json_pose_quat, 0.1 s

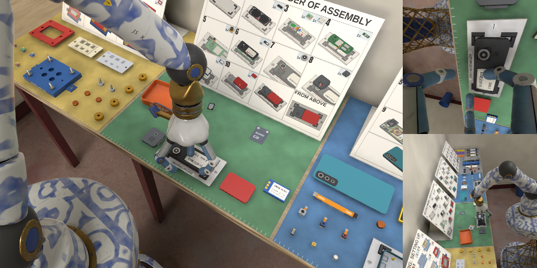R 392 -10 33, -21 -15 -97, 90 -41 -13, 57, tips 0 -37 138, 31 18 138, -32 18 139. Base. Camera 141 -272 647, 44 39 -81, 65 -76 -1
{"arm": {"position": [0.392, -0.010, 0.033], "rotation": [0.007, 0.829, 0.544, -0.128], "gripper": 0.057, "thumb": [0.000, -0.037, 0.138], "index": [0.031, 0.018, 0.138], "middle": [-0.032, 0.018, 0.139]}, "base": [0.000, 0.000, 0.000]}

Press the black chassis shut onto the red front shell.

{"arm": {"position": [0.392, -0.009, 0.021], "rotation": [0.007, 0.830, 0.543, -0.128], "gripper": 0.058, "thumb": [0.000, -0.036, 0.138], "index": [0.032, 0.018, 0.139], "middle": [-0.032, 0.018, 0.138]}}
